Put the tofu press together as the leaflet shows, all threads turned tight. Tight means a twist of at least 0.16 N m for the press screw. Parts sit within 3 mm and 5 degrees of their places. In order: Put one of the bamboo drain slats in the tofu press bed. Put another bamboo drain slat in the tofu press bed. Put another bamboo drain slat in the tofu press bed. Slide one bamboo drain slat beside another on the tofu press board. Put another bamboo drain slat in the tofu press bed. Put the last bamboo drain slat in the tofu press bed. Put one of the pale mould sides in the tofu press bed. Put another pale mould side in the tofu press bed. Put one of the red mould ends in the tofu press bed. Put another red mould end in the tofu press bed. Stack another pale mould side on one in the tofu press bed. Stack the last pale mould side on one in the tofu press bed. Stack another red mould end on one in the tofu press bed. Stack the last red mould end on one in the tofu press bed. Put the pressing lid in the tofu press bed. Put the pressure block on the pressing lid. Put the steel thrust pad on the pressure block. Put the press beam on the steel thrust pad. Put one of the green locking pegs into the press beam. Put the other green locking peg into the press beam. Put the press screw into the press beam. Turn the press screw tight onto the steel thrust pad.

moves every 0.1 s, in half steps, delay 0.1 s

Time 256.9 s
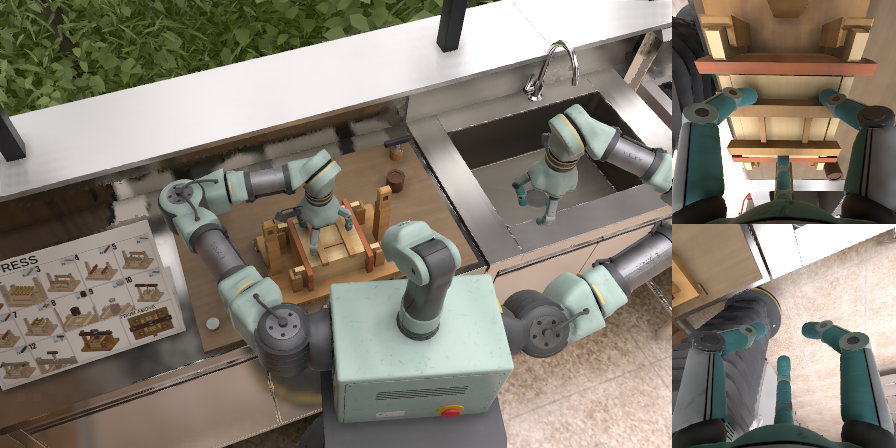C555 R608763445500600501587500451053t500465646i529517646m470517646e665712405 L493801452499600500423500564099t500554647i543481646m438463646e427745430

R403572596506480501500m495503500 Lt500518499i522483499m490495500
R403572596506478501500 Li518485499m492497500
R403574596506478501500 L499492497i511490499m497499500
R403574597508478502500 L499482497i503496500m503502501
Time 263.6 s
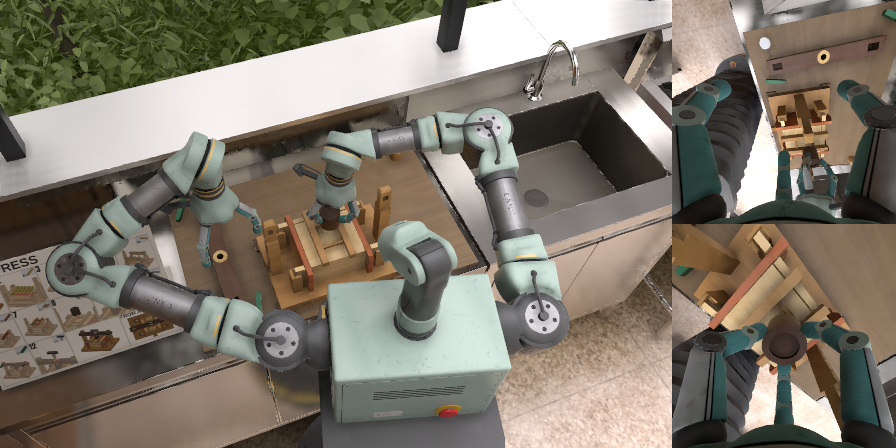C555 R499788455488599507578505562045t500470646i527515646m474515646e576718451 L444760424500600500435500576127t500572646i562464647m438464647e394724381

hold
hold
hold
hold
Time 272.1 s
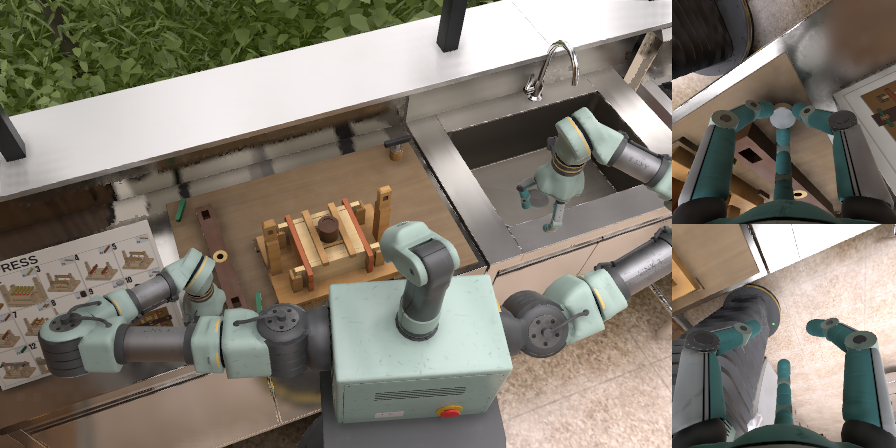C555 R613759438500600500586500449060t500462646i532518646m467519646e670716399 L429825407499600500406499466026t500519647i519489647m482489647e389743355

L526384515500514500500
L546378528500526500500
L564378542500538500500
Re498500504 L576380548500544500500e507482609
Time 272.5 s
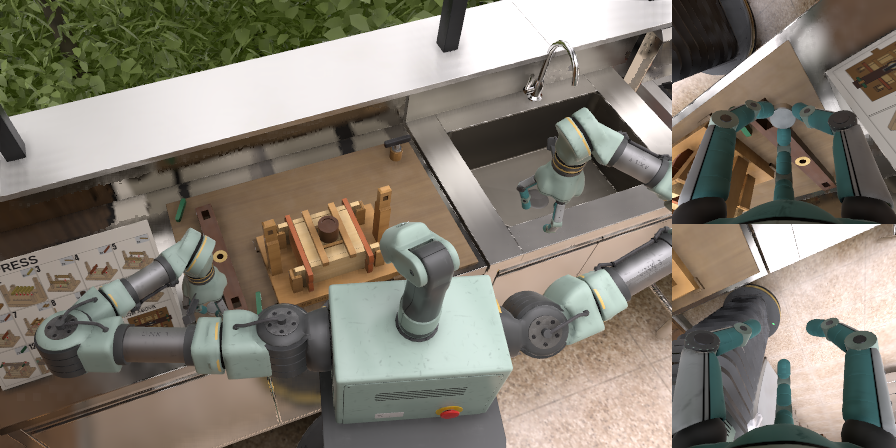C555 R613759437500600500586500449060t500462646i532518646m467519646e670716399 L433810410499600501404499473026t500519647i519489647m481489647e389741355

L583382554500548500500
L584384555499550502500
L584386555499550502500
L587388554500552500500
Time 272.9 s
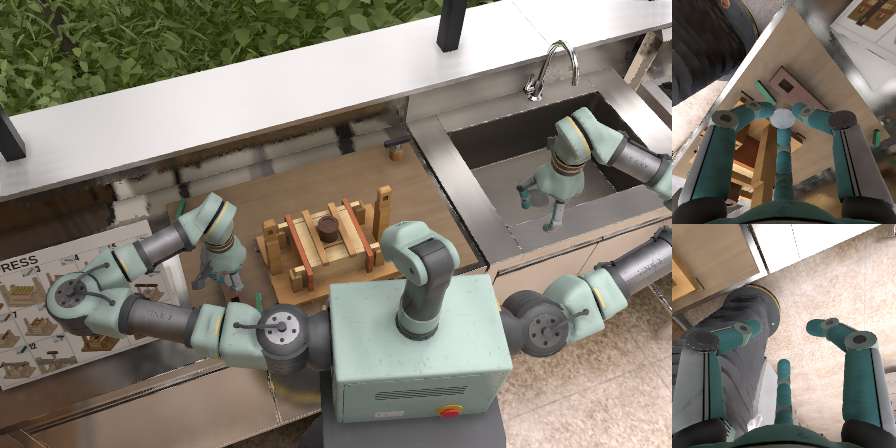C555 R613759438500600500586500449060t500462646i532518646m467519646e670716399 L447790420499600501400499501026t500519647i519489647m481489647e392736377

L589394555500552500500
L590402557500552500500
L592414558500552500500
L591424560500552500500e569438607
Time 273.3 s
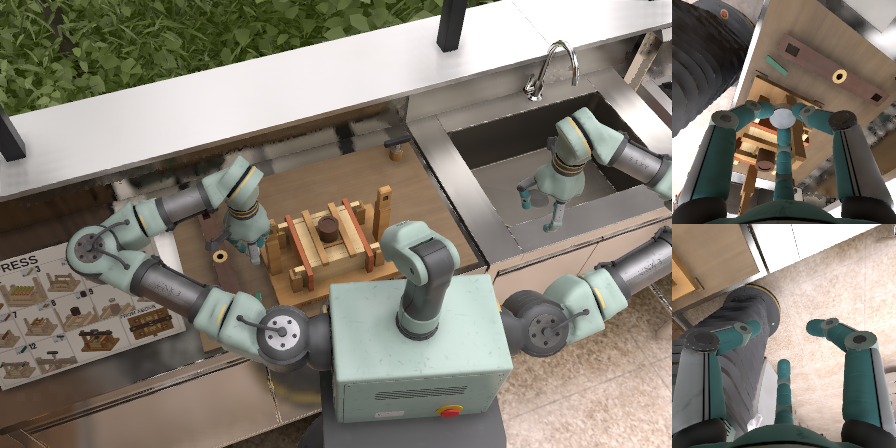C555 R613759438500600500586500449060t500462646i532518646m467519646e670716399 L460775429499600501404499528026t500519647i519489647m481489647e400727397

L592436558500552500500
L590444557501552498500
L590456557501552498500
L589464559501552498500
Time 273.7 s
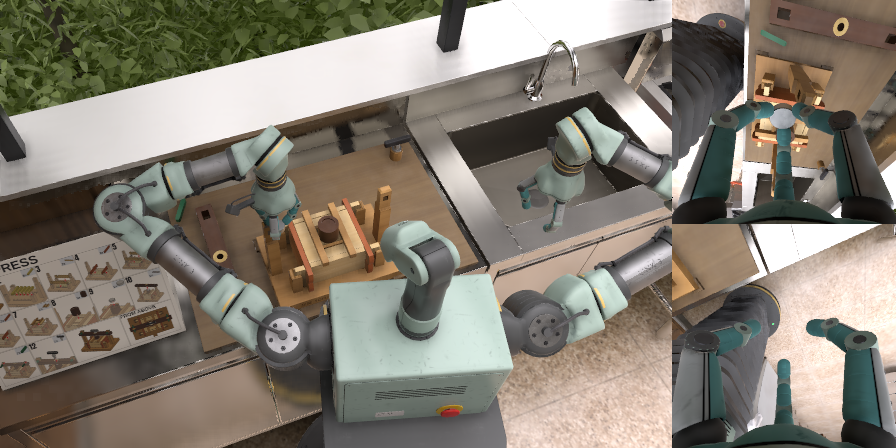C555 R614759438500600500586500449060t500462646i532518646m467519646e670716399 L474766438499600501416499554026t500519647i519489647m481489647e411719411

L589472559500554500500
L587478558500554500500
L588488556502552501500
L584504555503550499500
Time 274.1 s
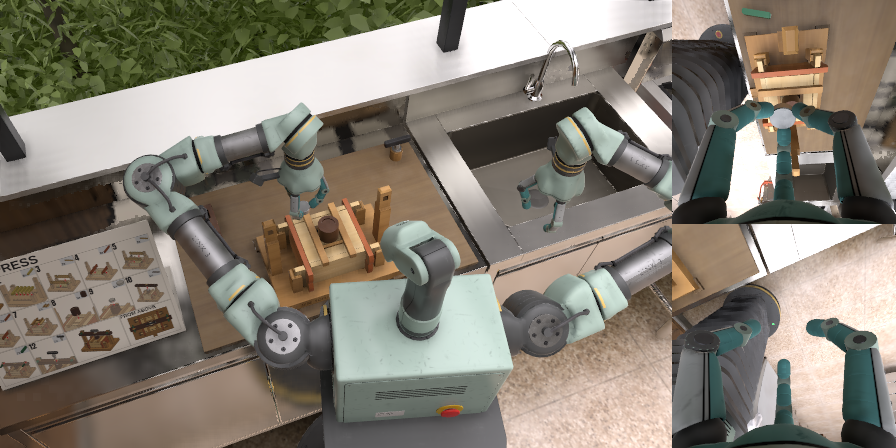C555 R614759438500600500586500449060t500462646i532518646m467519646e670716398 L488762448499600500434499575026t500519647i519489647m481489647e424714422

L571538545503542499500
L552574534501532498500
L530604520500520500500t500494497m508505496
L513614509
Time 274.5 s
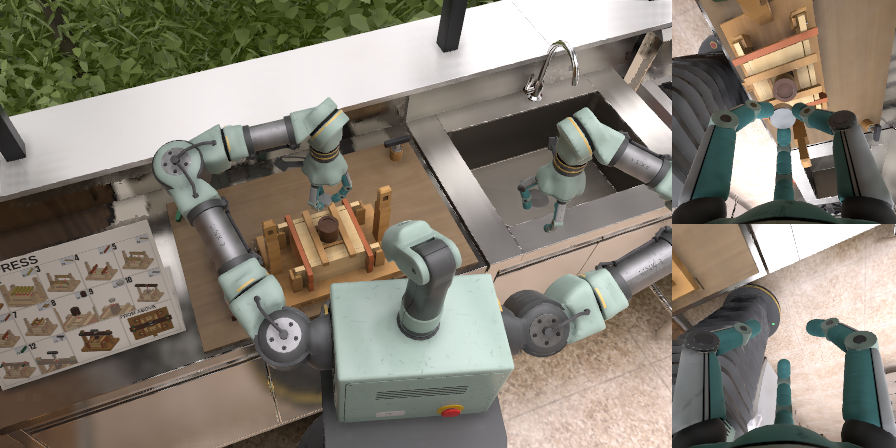C555 R614759438500600500586500449060t500462646i532518646m467519646e670716398 L498771454499600501450499587026t500519647i519489647m481489647e432718430

L502606501
L499588497
L500556496
L500530496
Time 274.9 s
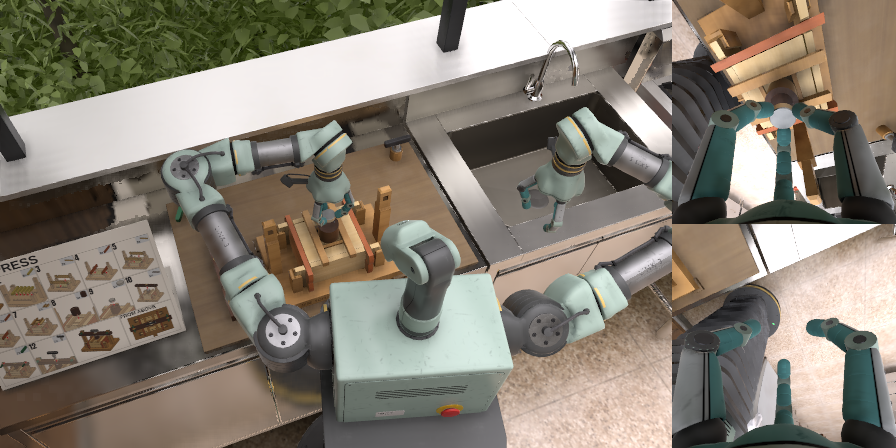C555 R614759438500600500586500449060t500462646i532518646m467519646e670716398 L499785455499600501452499588026t500519647i519489647m481489647e432726432

hold
hold
hold
hold
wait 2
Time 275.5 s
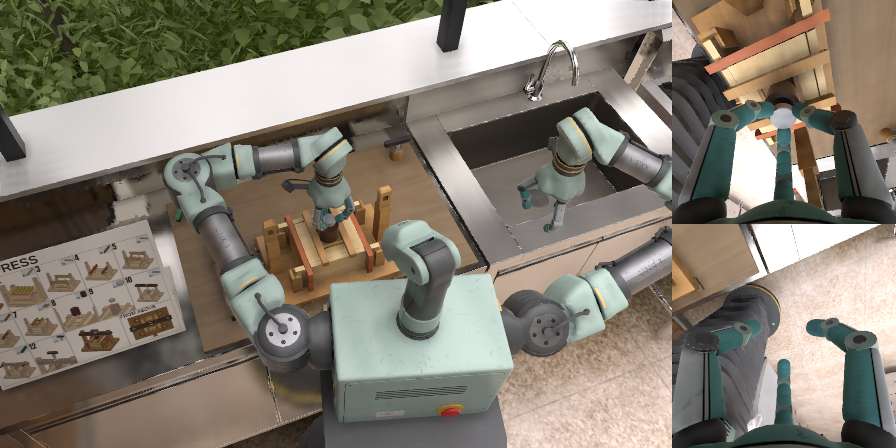C555 R614759438500600500586500449060t500462646i532518646m467519646e670716398 L499788455499600501452499587026t500519647i519489647m481489647e432729432

hold
hold
L496496498
L495496497
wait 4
L496502498500500496500
L495506497501500494500
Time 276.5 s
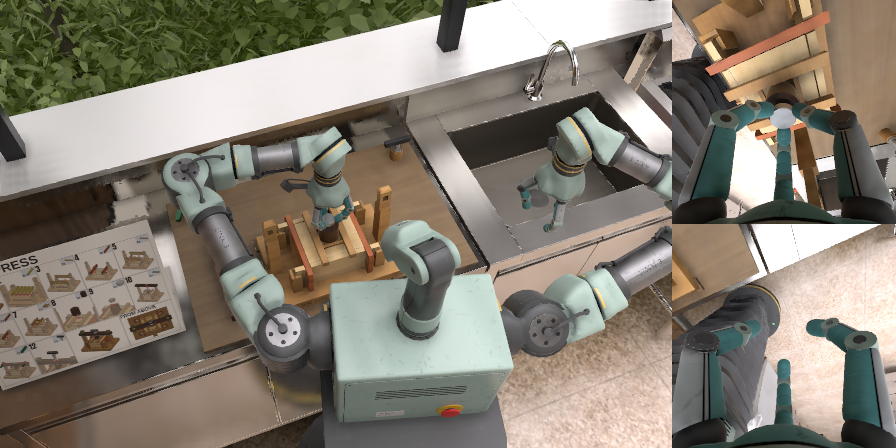C555 R614759438500600500586500449060t500462646i532518646m467519646e670716398 L498787454499600501452499588026t500519647i519489647m481489647e432729432

L495510497
L495510497500500496500
L496508498
hold
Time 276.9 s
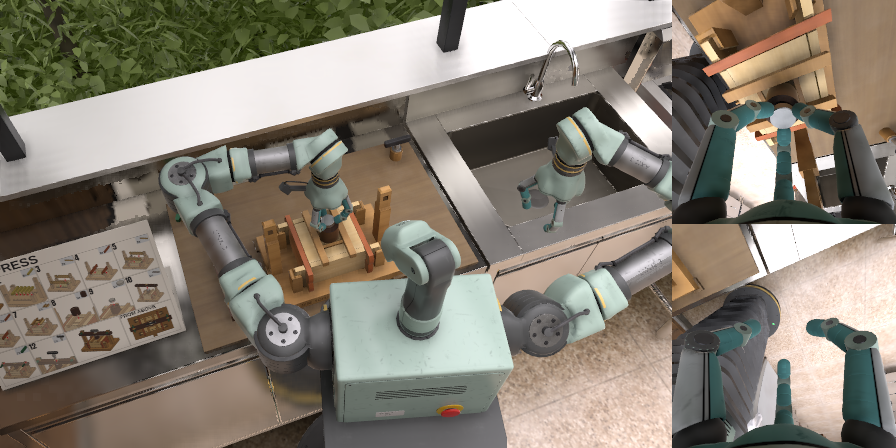C555 R614759438500600500586500449060t500462646i532518646m467519646e670716398 L498789454502600501452500588026t500519647i519489647m481489647e430731431

hold
Lt500496499i495503498m506504497
Lt500499499i498501499m502501499
Lt500501500i501500500m499500500
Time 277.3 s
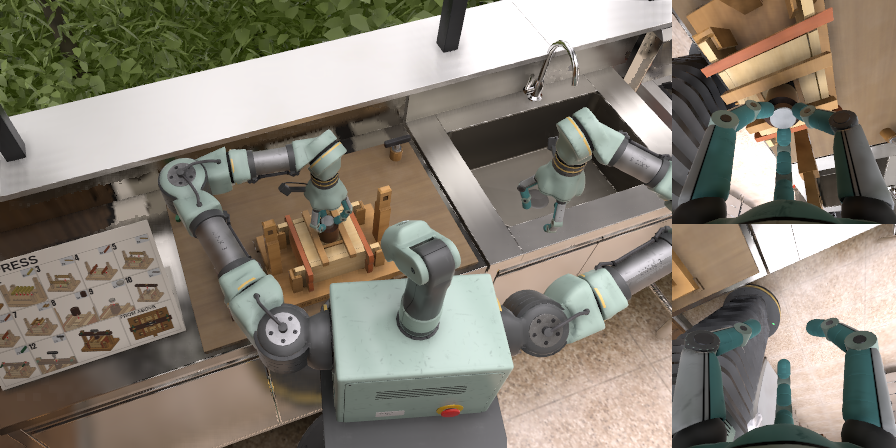C555 R614759438500600500586500449060t500462646i532518646m467519646e670716398 L498790455502600501452500587026t500519647i519489647m481489647e430731431

Lt500502500i502499500m498499500
Lt500503500i503498500m497498500
Lt500504500i504498500m497498500
Lt500507500i504497500m495497500
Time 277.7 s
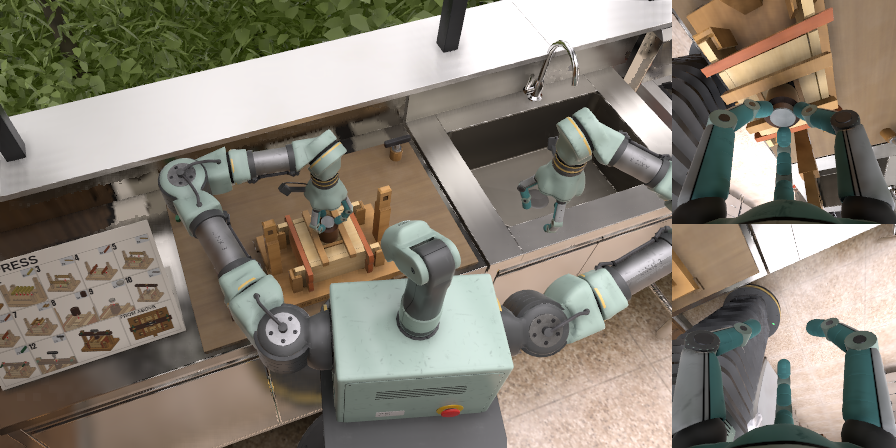C555 R614759438500600500586500449060t500462646i532518646m467519646e670716398 L498790455502600501452500587032t500522647i521488647m479488647e430731431

Li503498500
Lm498499500
hold
hold
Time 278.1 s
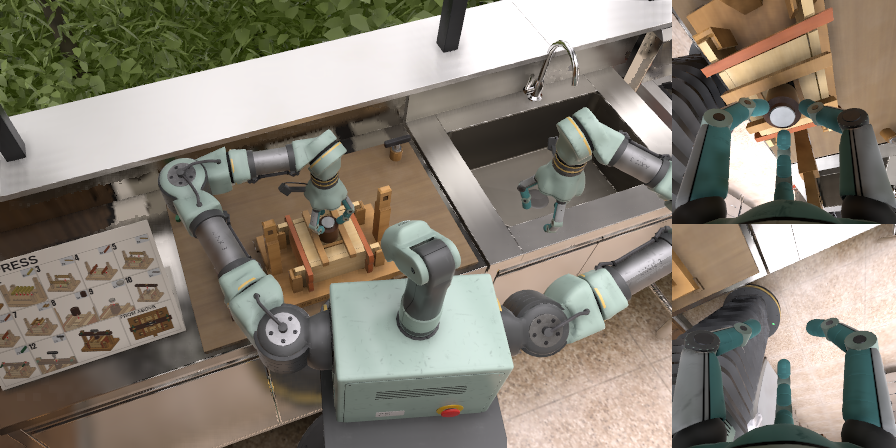C555 R614759438500600500586500449060t500462646i532518646m467519646e670716398 L498790455502600501452500587041t500529647i525486647m475485647e430731431

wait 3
L499486497
L496474500501498498500t500504500i503498500m497498500
L481472511501488498500t500506500i506497500m495497500
L461478523500478500500t500503500i503499500m497499500
L440494539500464500500t500509500i508495500m492495500
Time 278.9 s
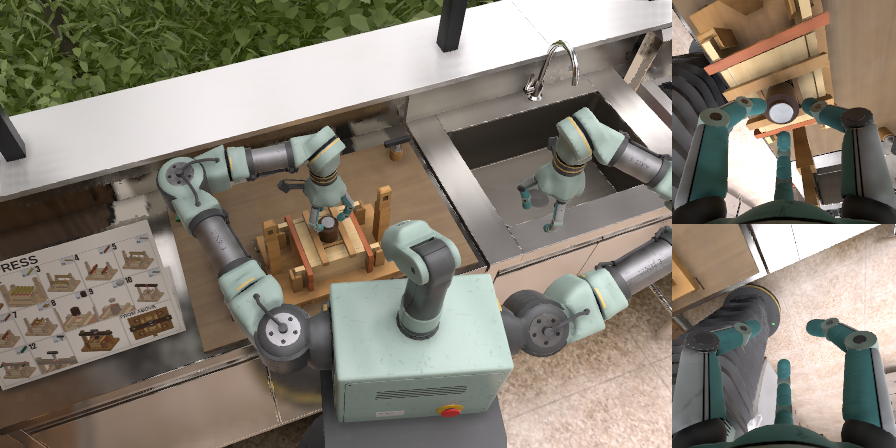C555 R614759438500600500586500449060t500462646i532518646m467519646e670716398 L496786456503600501448500585050t500533647i529484647m471483647e429730430

L425508549500456500500t500503500i503498500m497498500
L415518555500450500500t500510500i509495500m491495500
L413522556497448501500t500509500i508496500m492496500
L412524554499446502500
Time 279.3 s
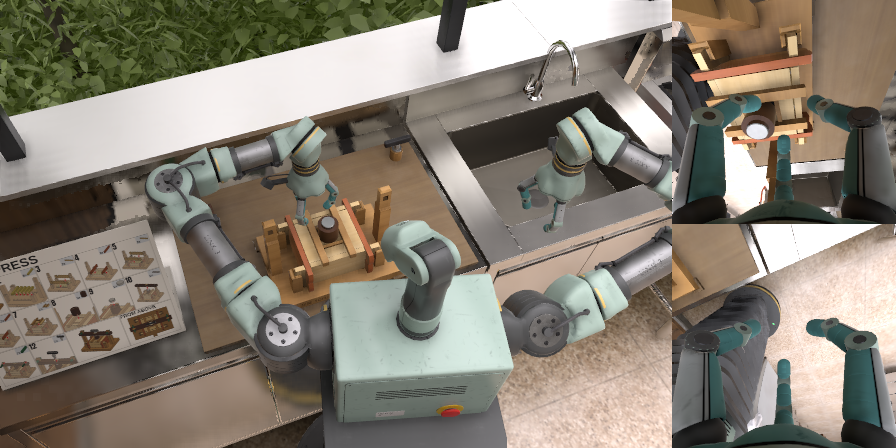C555 R614759438500600500586500449060t500462646i532518646m467519646e670716398 L485788464502600501429501570068t500542647i536479647m464479647e423731426

L412526549499446502500
L413530538500446500500
L414534528500446500500i501499500
L414536514500446500500
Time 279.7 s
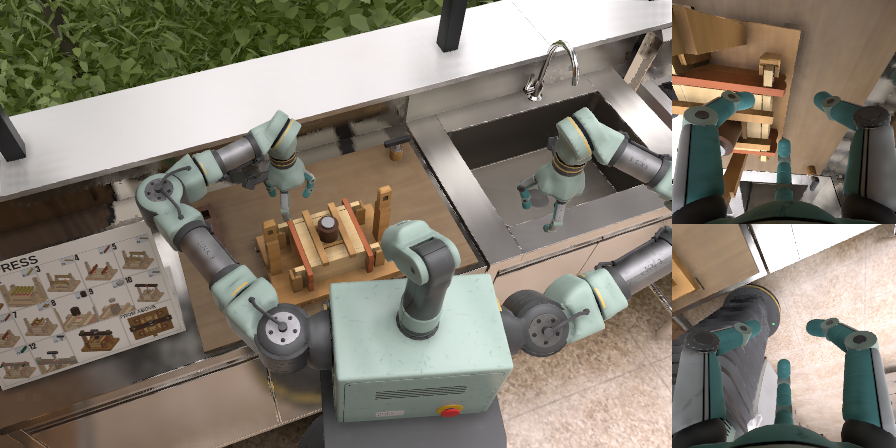C555 R614759438500600500586500449060t500462646i532518646m467519646e670716398 L471793471502600501412501547076t500546647i540477647m460477647e418735422

L416542502500448500500
L416546488499448502500
L415550477499448502500
L417554464499446502500
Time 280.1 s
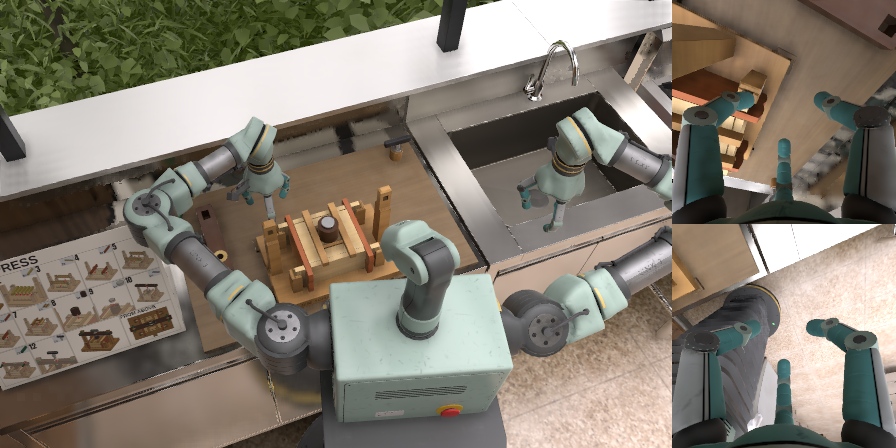C555 R614759438500600500586500449060t500462646i532518646m467519646e670716398 L458800471501600501402501521076t500546647i540477647m460477647e412740416

L417558451500446500500
L417562442500446500500
L418566436500448500500
L419566434498448499500
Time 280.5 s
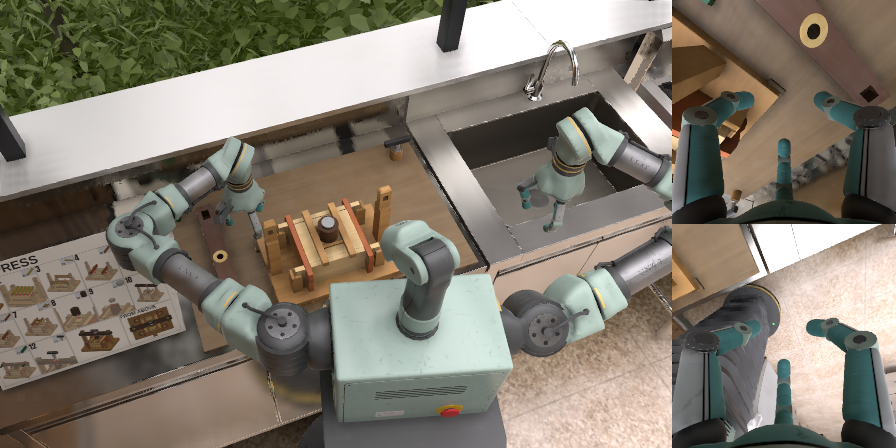C555 R614759438500600500586500449060t500462646i532518646m467519646e670716398 L447808465501600501400501496076t500546647i540477647m460477647e406744409

L421564435497450501500
L431554442497456501500
L447542455499464502500
L466526469
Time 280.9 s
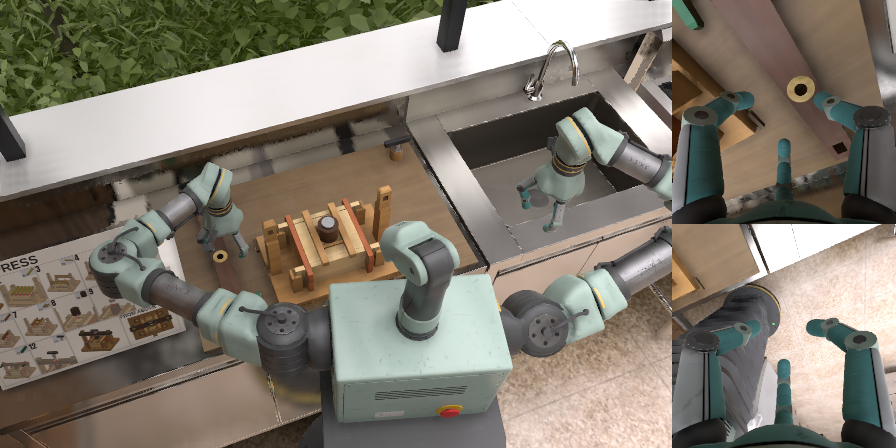C555 R613759437500600500586500449060t500462646i532518646m467519646e670716398 L435819454501600500405501468076t500546647i540477647m460477647e398750395

hold
L495504493500496500500
L499498497
hold
